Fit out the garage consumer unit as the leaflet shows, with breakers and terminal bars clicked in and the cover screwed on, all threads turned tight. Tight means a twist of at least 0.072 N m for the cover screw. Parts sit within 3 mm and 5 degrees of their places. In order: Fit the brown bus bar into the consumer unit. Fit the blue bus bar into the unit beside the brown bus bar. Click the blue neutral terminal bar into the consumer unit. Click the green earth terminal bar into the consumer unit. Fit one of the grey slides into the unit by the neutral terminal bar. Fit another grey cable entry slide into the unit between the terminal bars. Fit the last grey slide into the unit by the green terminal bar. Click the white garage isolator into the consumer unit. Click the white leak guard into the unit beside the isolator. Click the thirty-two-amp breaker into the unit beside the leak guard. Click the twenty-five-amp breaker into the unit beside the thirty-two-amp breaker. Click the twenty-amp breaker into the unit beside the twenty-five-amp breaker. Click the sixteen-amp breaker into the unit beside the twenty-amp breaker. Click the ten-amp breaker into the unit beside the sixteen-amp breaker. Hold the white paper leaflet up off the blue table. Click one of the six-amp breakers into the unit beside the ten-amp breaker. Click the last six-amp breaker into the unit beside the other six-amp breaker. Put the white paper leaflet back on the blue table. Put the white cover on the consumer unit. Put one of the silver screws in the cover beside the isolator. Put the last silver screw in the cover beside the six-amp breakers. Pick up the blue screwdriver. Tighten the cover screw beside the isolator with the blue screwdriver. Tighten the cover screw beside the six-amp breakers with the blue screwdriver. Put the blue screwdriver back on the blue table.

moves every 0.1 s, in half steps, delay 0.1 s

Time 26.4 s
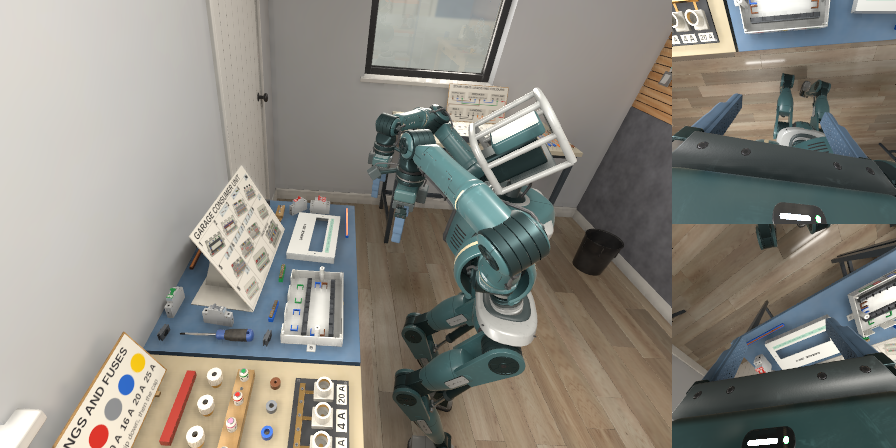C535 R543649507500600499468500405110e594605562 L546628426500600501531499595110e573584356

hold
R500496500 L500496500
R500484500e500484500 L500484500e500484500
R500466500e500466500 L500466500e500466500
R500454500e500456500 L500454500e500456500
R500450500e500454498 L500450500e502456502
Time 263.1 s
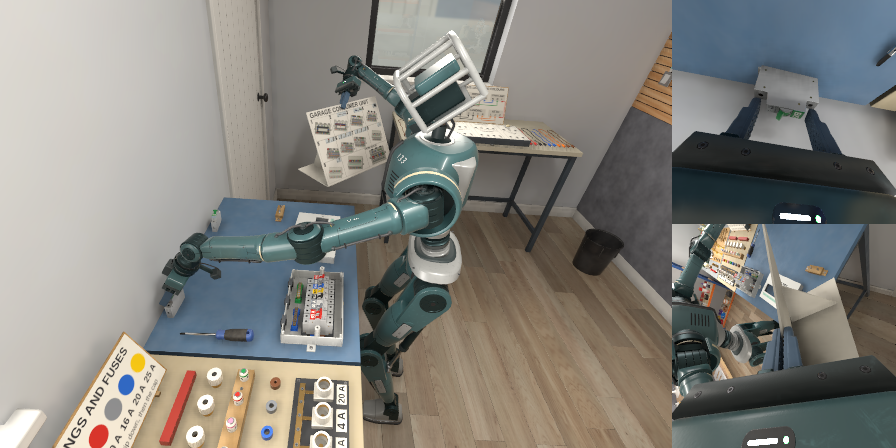C535 R512620622478565427440549562003e582615625 L389700425449586503494500400063e490635413

L500500500500500500460
L500500500500500500460
L500500500500500500460
L500500500500500500460
L500500500500500500490
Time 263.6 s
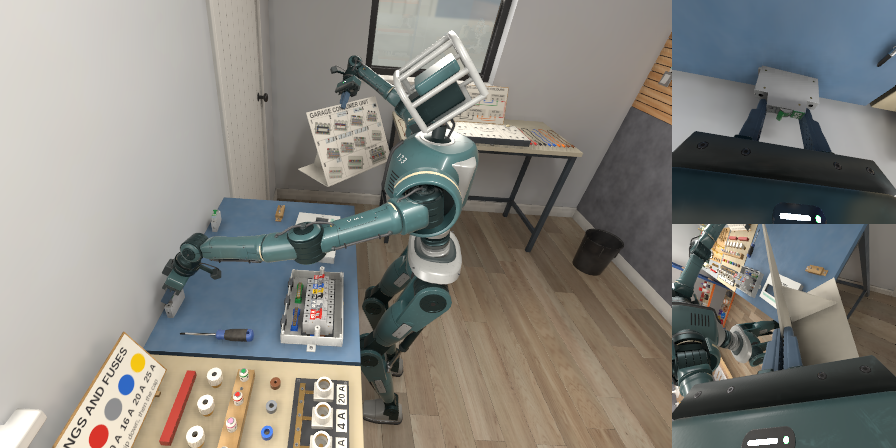C535 R512620622478565427440549562003e582615625 L389700425449586503494500400044e490635413

L500500500500500500490
L500500500500500500490
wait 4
L502486500
L504468501
L513446508500506500500
L527434518500512500500
L552432535500522500500
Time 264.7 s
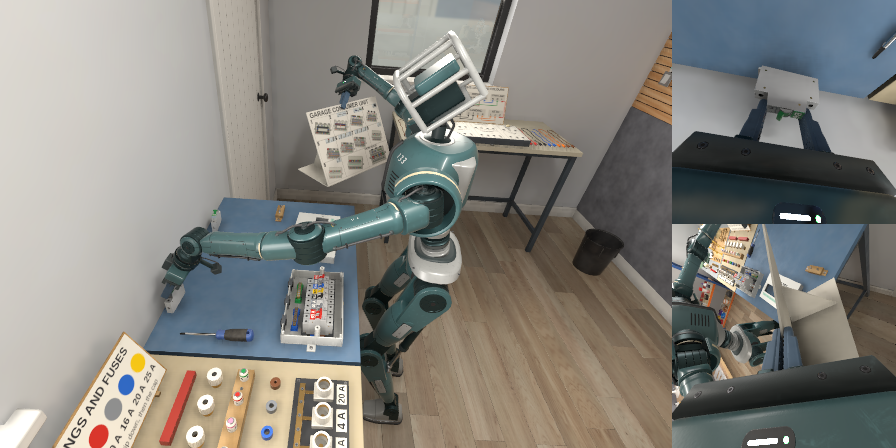C535 R512620622478565427440549562003e582615625 L391691427449586504491500400044e492630405

L575442551500532500500e535460424
L590460559502540500500
L600476559502544498500
L604488557500544498500
L605494553500544498500
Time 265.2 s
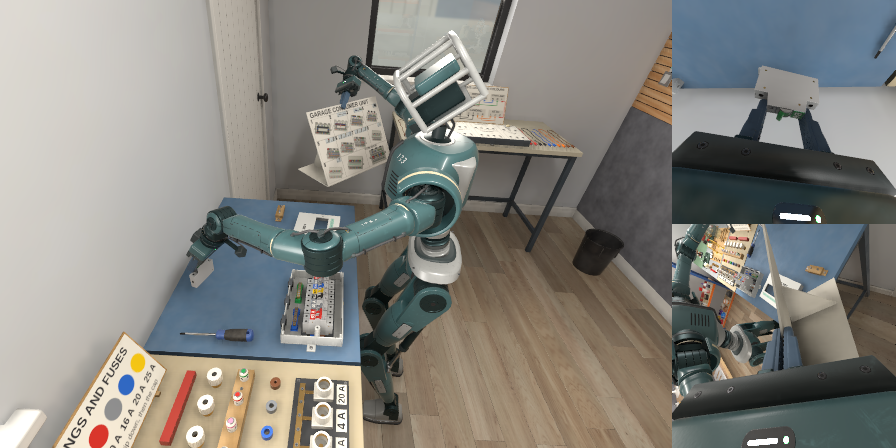C535 R512620622478565427440549562003e582615625 L414679441453586521459500409044e502623387

L610498546502546498500
L613500539502546500500
L615500535500546500500
L618500530500548498500e537492466
L617502523500548498500
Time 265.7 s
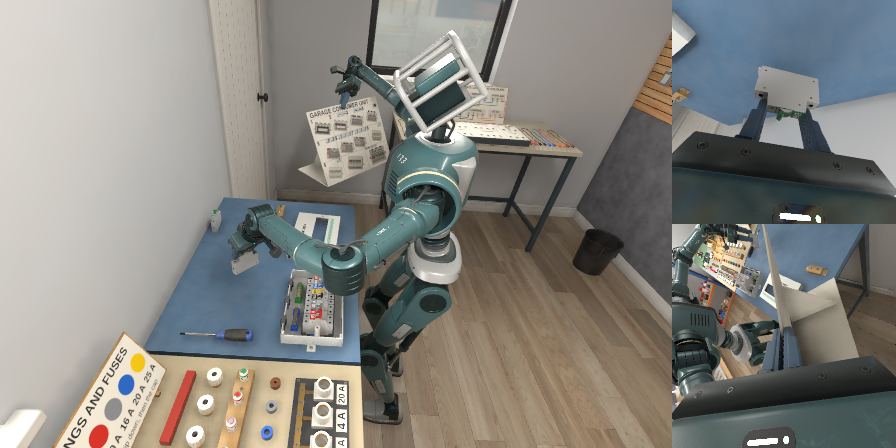C535 R512620622478565427440549562003e582615625 L444679453466586538425499434044e513623375

L618502516502546500500
L621502510502546500500
L620504506500546498500
L619508498500546498500
L616512492500544498500
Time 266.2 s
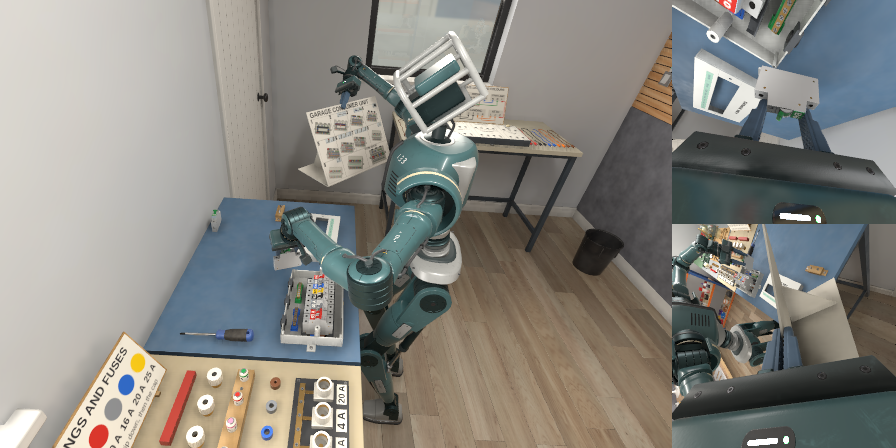C535 R512620622478565427440549562003e582615625 L477680457485586548404499472044e526623366

L604520490500538500500
L583526489502532500500
L551528492502520498500
L528528496500510498500
L512518498
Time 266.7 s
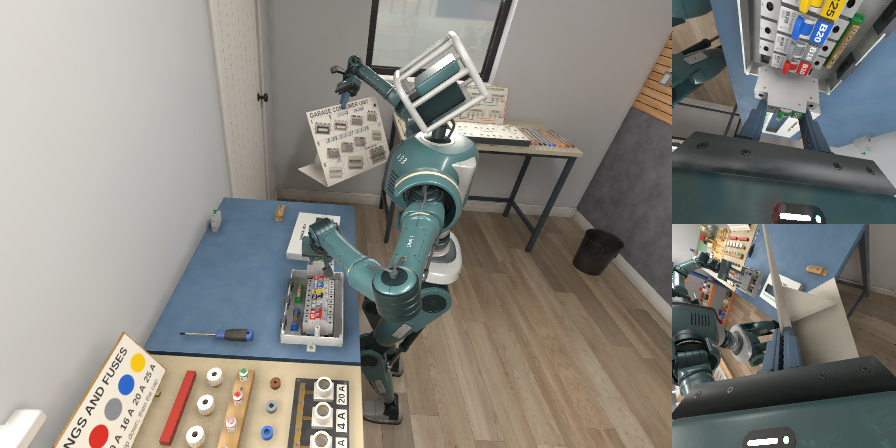C535 R512620622478565427440549562003e582615625 L498686454499586551400499500044e535623363

hold
hold
hold
L494514489
L491528481
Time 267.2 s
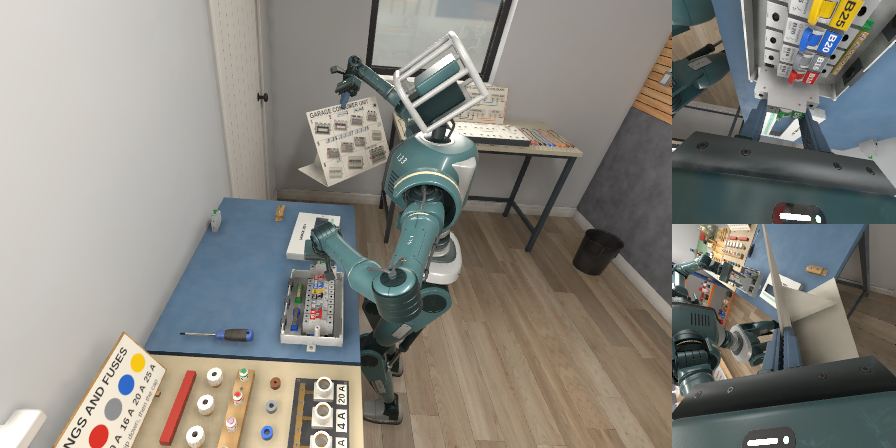C535 R512620622478565427440549562003e582615625 L499689453500586550400500501044e535623363

L496528484
L499518494
L500516500
L500518502
L500510500
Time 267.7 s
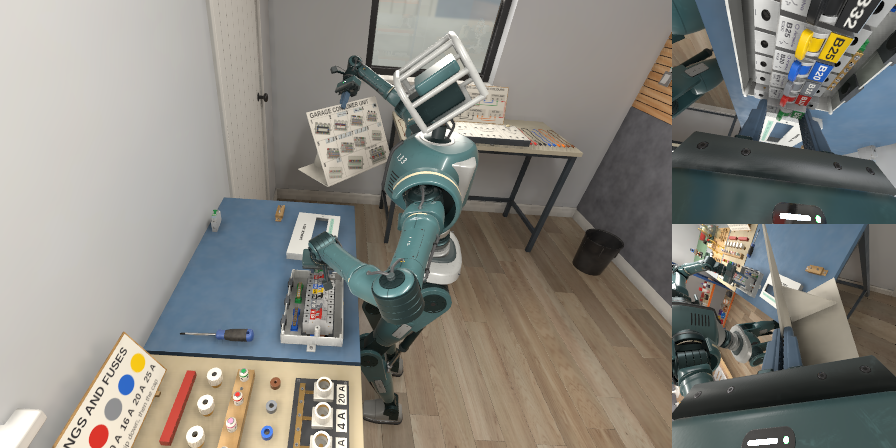C535 R512620622478565427440549562003e582615625 L498695452500586550400500501044e535624363

L500502500
hold
hold
L500510500
L500518500
L500522500
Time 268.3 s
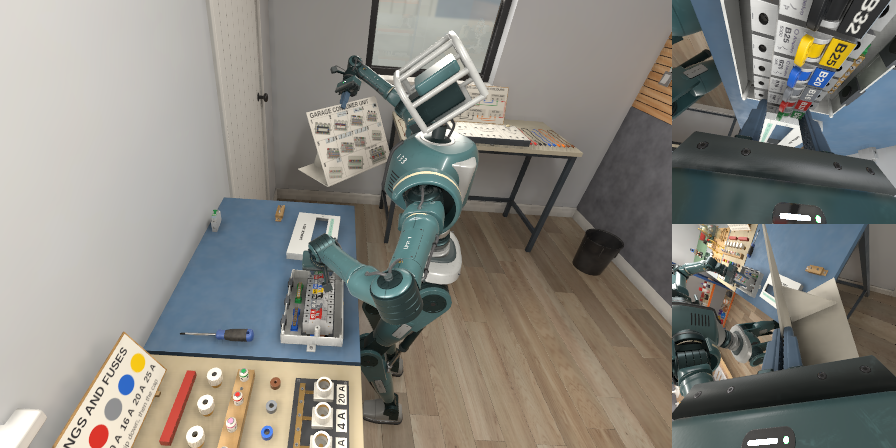C535 R512620622478565427439549562003e582615625 L498696452500586550400499501044e535625363

L500526500
hold
hold
hold
L500514500
L500504500
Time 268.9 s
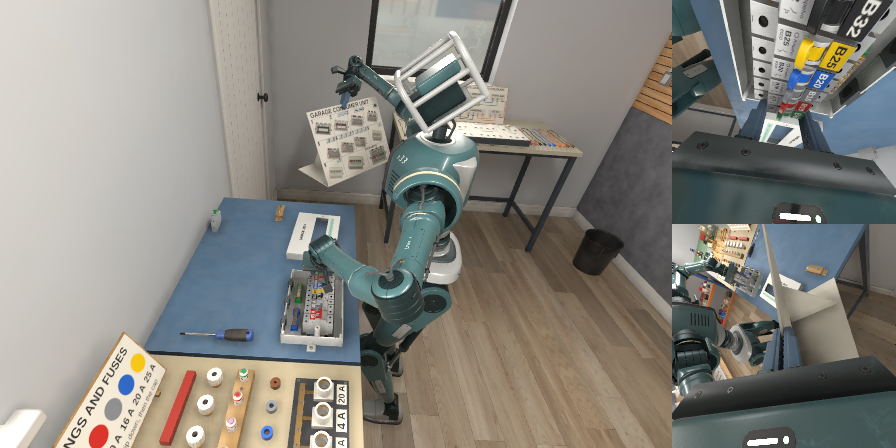C535 R512621623478565427440549562003e582615625 L498696452500586551400499501044e535625363

L500500500
L500496500
hold
hold
L500500500500500500500
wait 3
L500500500500500500510
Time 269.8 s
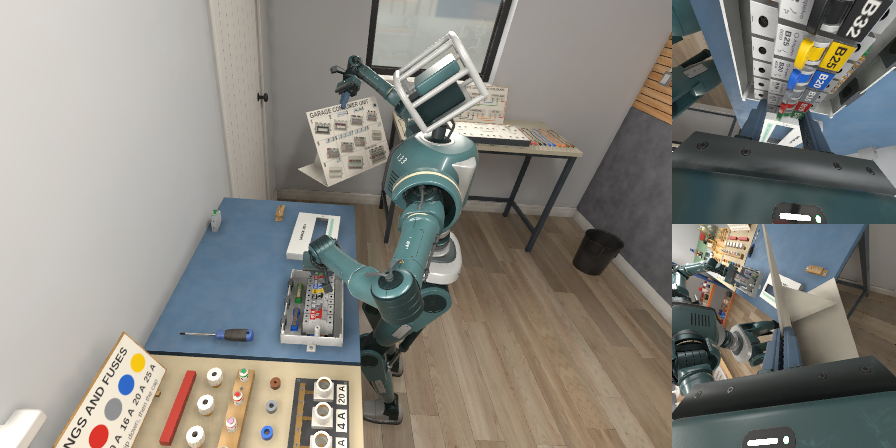C535 R512620622478565427440549562003e582615625 L498696452500586551400499501044e535625363

hold
hold
hold
L500494500
L500478500
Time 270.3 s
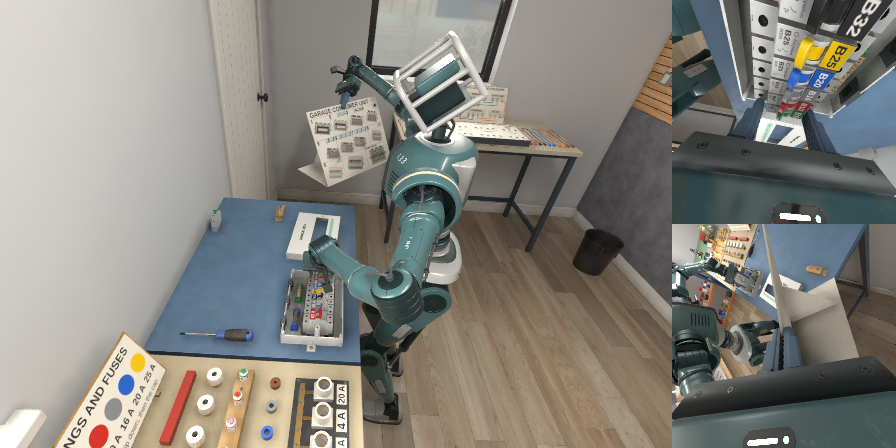C535 R512620622478565427440549562003e582615625 L498695452500586551400499501054e535625363

L495464495498496498509
L480458487498484498500
L460460476500468500500
L437474461500450500500
L419486450500438500500
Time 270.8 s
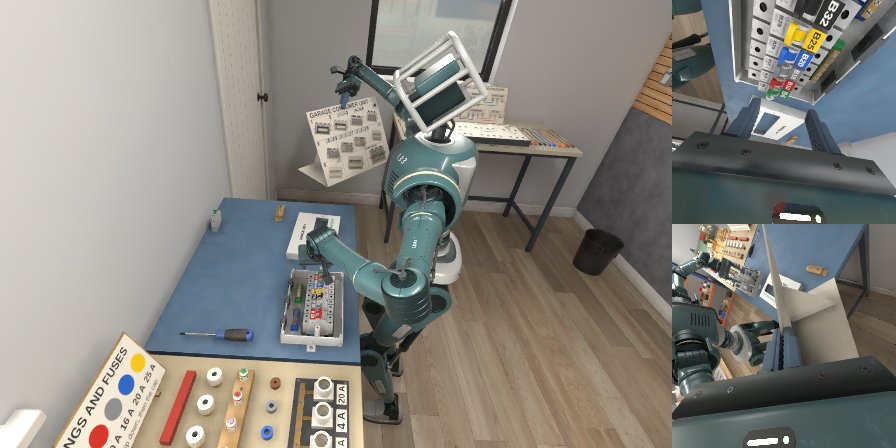C535 R512620622478565427440549562003e582615625 L490686446489587549403500477063e540622361

L415494444500434500500
L417498444500434500500
L417498444500432502500
L416498442500432502500
L416500440500432500500
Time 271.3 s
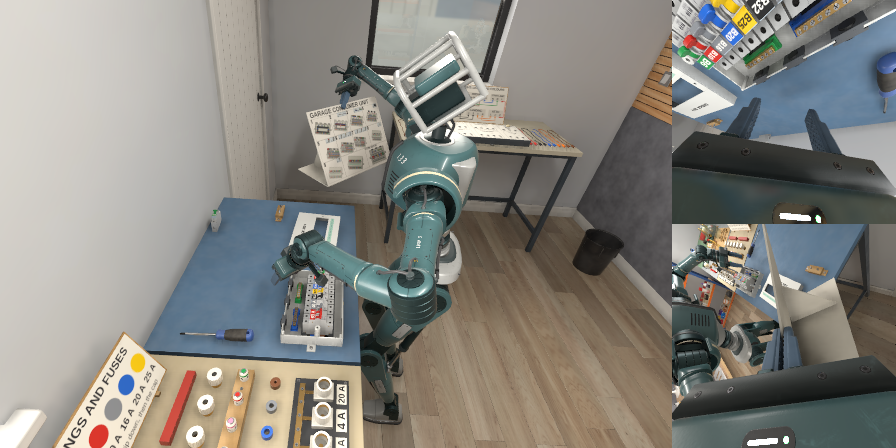C535 R512620622478565427440549562003e582615625 L467684430461586532436500423063e540622361

L418500440500432500500
L418500440500432500500
L422502439500432500500
L422502439498432500500e449506522
L422502439498432500500
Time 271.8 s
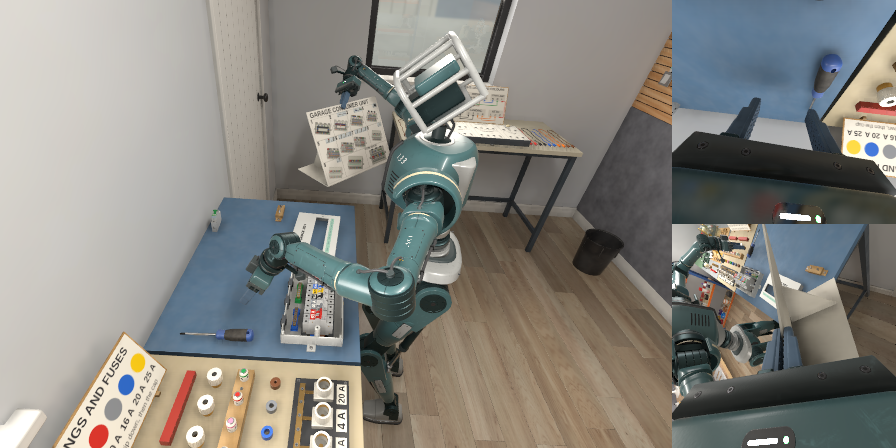C535 R512620622478565427440549562003e582615625 L445685413450587503495500400063e529624365

L422502439500432500500
L430508442500436500500
L440512449498444500500
L453514461500456500500
L468518475500470502500
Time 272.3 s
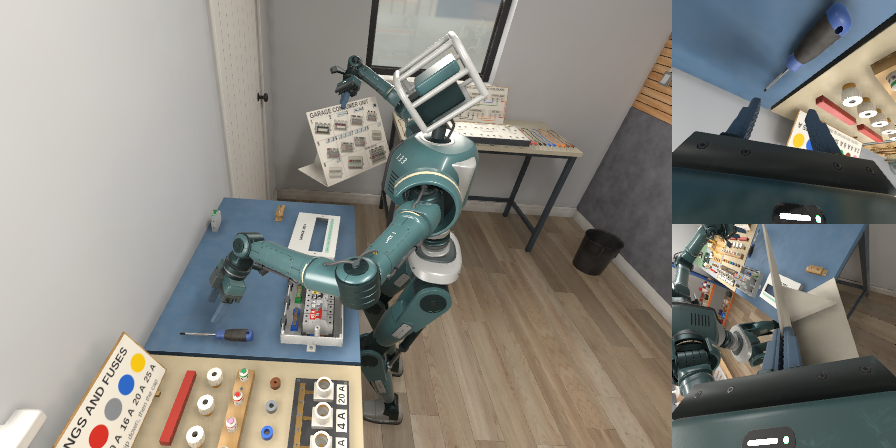C535 R512620622478565427440549562003e582615625 L427687398456587476548500413063e515627374

L481516485498484502500
L493508493500494500500
L500502498500498500500
hold
hold
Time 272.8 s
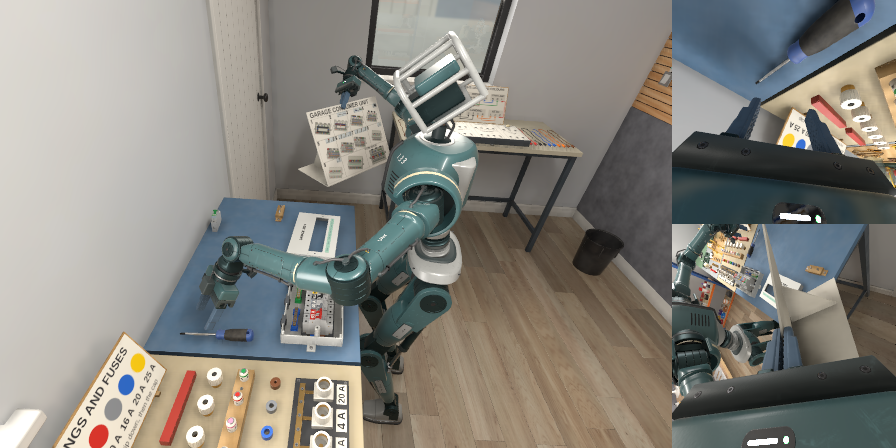C535 R512620622478565427440549562003e582615625 L425689396458586472555500417063e513628376

B500499498
B501496492
B503490483
B504484473
B504478464
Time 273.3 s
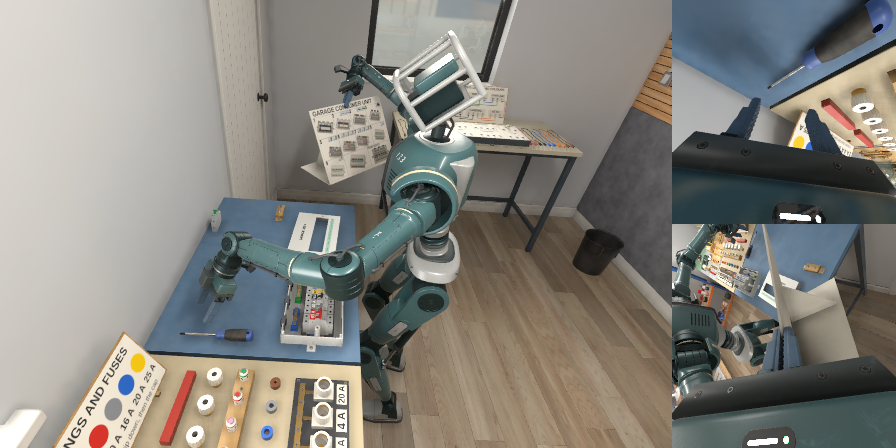C535 R520620632473565429444549566003e588615629 L419689412456586475550500413063e507628384

B505474457
B506470450
B507467445
B507465442
B507464440
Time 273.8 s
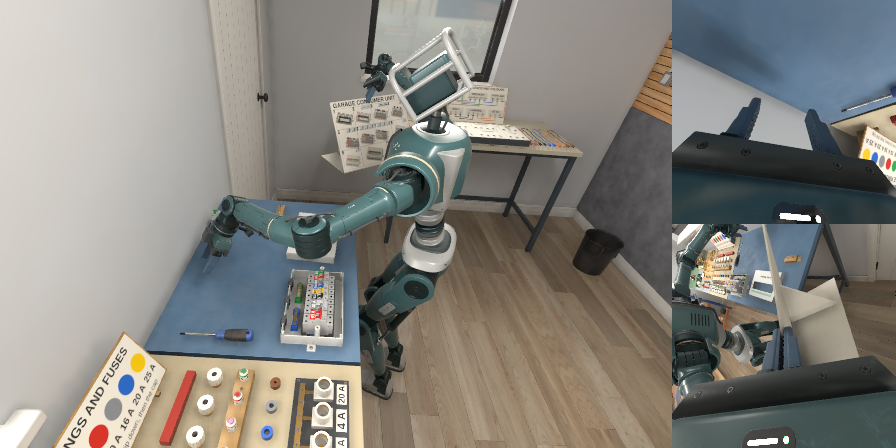C535 R551620660459565436458549576003e616615643 L407689465452586485531500405063e489628418

B506465441
B506467444
B506469448
B506472453
L500500500 B505476460
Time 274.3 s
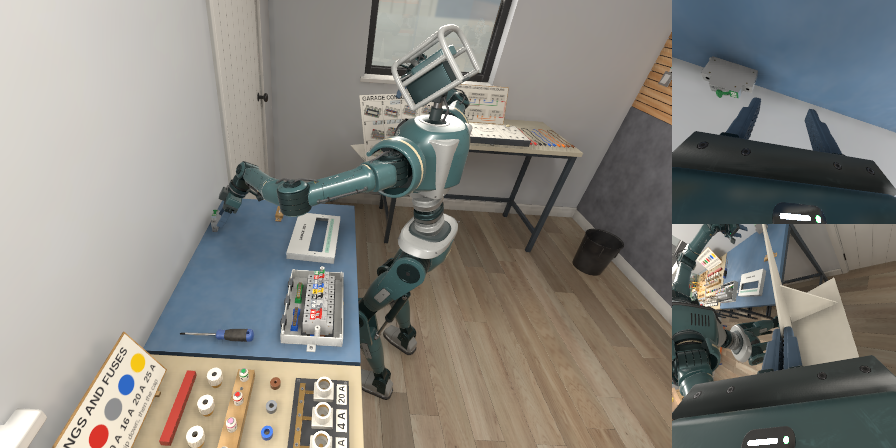C535 R585620680448565444473549583003e649615652 L407689515450586494513500401063e477628459

B504481468
B503487477
B501493487
hold
hold
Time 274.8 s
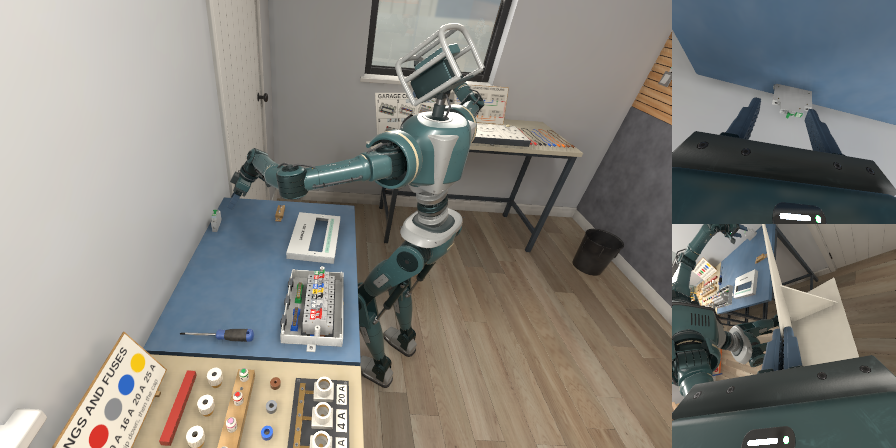C535 R599620686444565448480549584003e661615653 L409689535450586497505500400063e475628473

hold
hold
hold
hold
hold
L485500494
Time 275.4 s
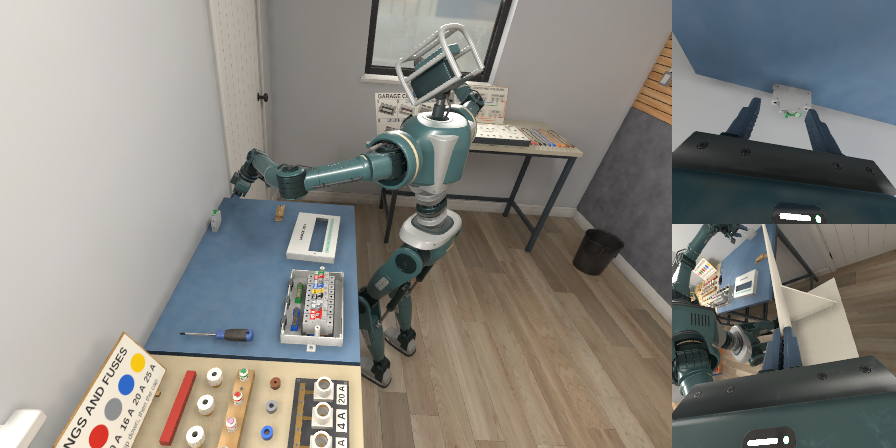C535 R599620686444565448479549584003e661615653 L409689535450586498505500400063e475628473

L468498489
L451498483
L440498479
L438498479
L447500482
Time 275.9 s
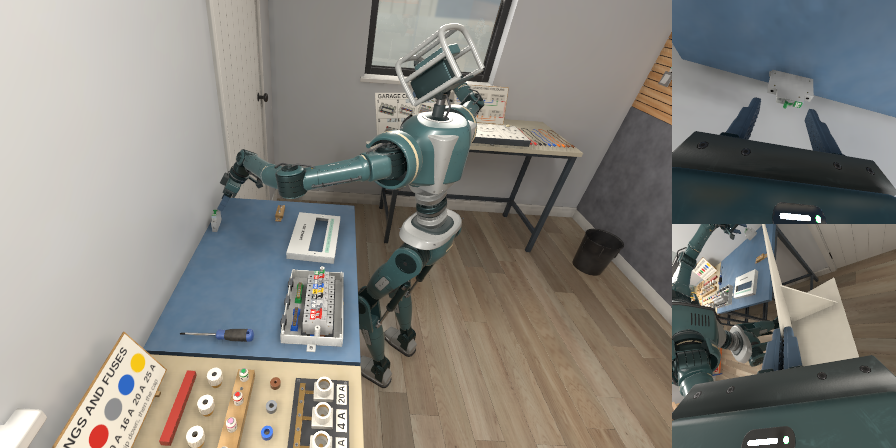C535 R599620686444565448479549584003e661615653 L398689531450587498505500400063e474629477

L459500486
L472500490
hold
L496500499500498500500
hold
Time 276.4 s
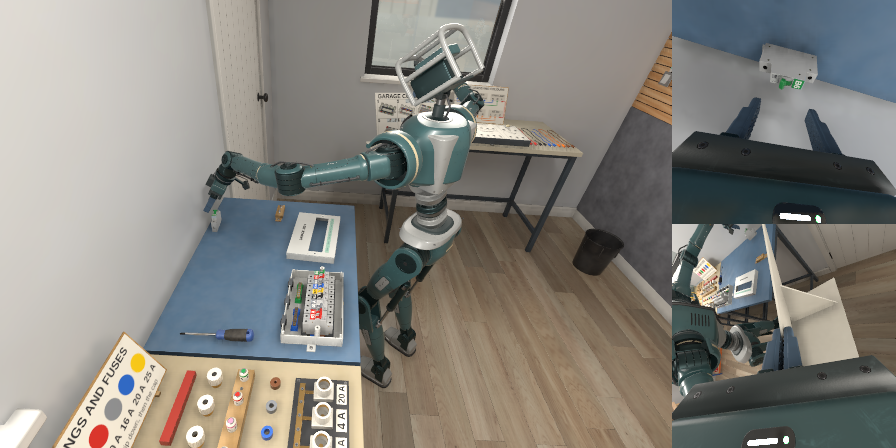C535 R599620686444565448479549584003e661615653 L390689528450587498506501400063e473629480

hold
L507518503
L511538506
L509546505
L504542501
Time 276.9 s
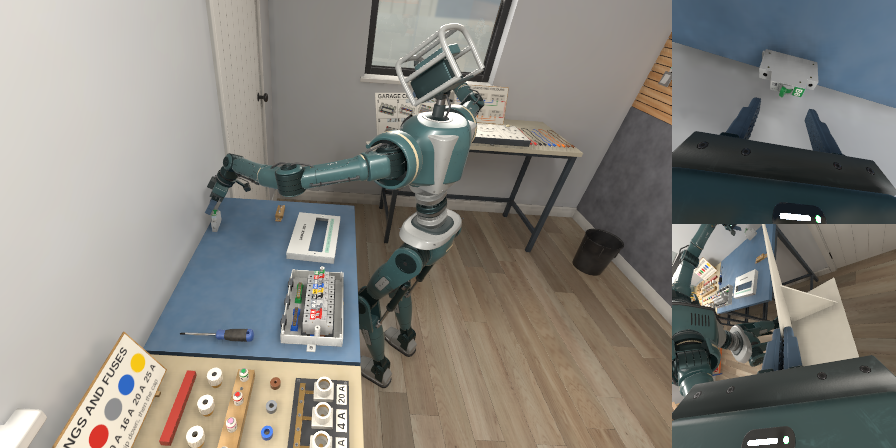C535 R599620686444565448479549584003e661615653 L391695529450587497506500400063e473632481

L500530500
L500516500
hold
hold
L500500500500500500460
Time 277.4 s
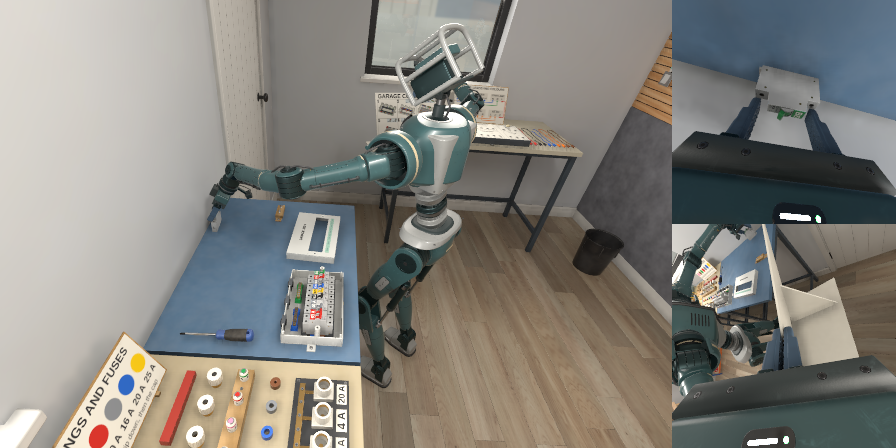C535 R599620686444565448479549584003e661615653 L391700529450586497506500400063e473634482

L500500498500500500460
L500500500500500500460
L500500500500500500460
L500502500500500500460
L500502500500500500490
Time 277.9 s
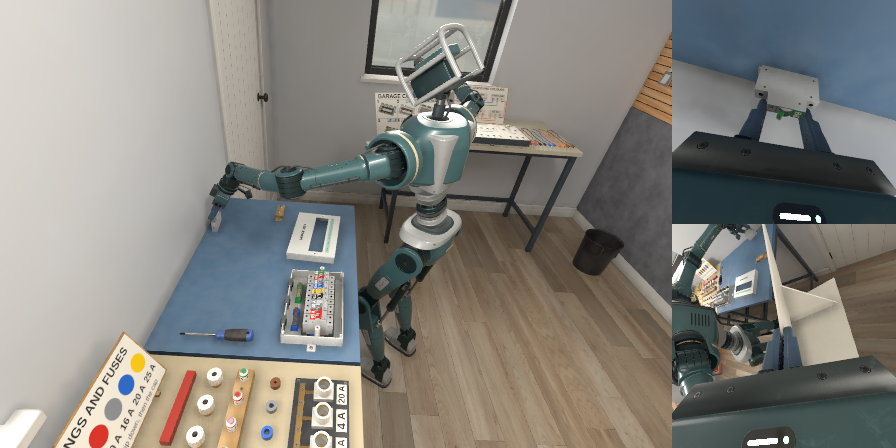C535 R599620686444565448479549584003e661615653 L391700529450586497506500400044e473634482

L500502500500500500490
L500502500500500500490
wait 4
L500486500
L500466500
L502440502500502502500
L509420503500506500500
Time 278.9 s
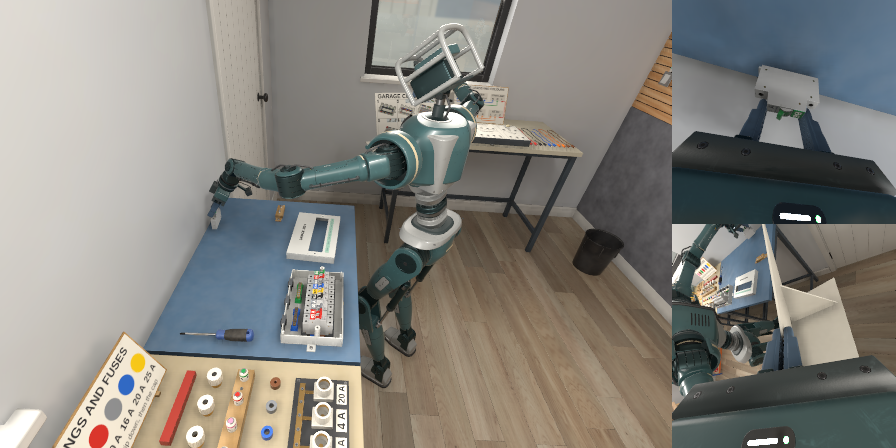C535 R599620686444565448479549584003e661615653 L392690529449586498505500400044e473631480

L520406511500512500500
L533398519500520500500
L553406530500530500500e508462462
L569420538500538500500
L582440546500546500500
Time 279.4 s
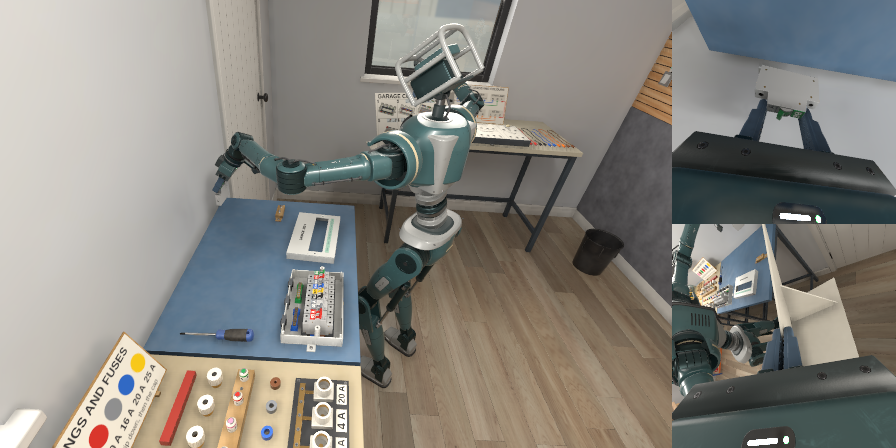C535 R599620686444565448479549584003e661615653 L403668536450586509483500402044e475622471

L591460553500554498500
L595478554500556498500
L600490556500558500500
L602498555500558500500
L602502555500558498500
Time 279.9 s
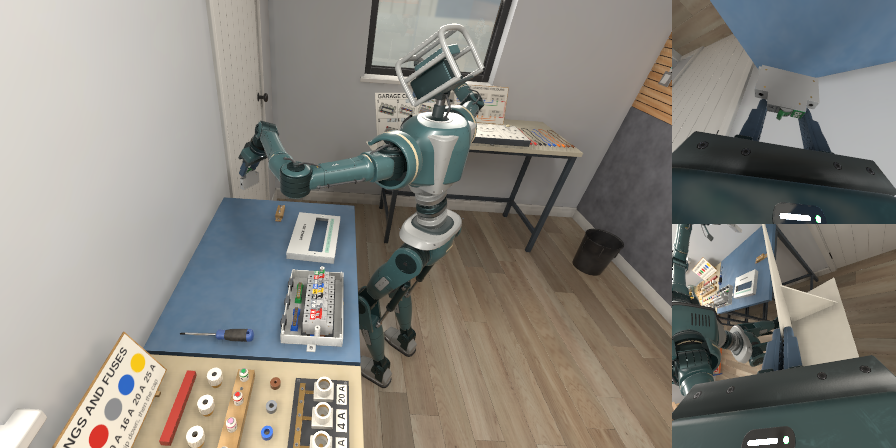C535 R599620686444565448479549584003e661615653 L432661552463586535431499427044e478621464

L602502555500558498500
L602502555500558498500
L601502553500556498500e492496515
L603502553500556500500
L603500551500556500500
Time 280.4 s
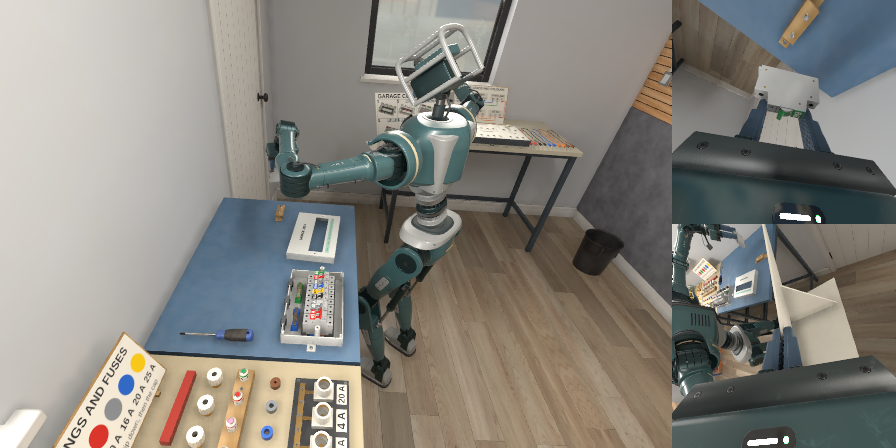C535 R599620686444565448479549584003e661615653 L457661566483586548405499469044e477621466

L603500549500558498500
L603500549500558498500
L602500547500556500500
L602500547500556500500e482500557
L602500547500556500500e484500565
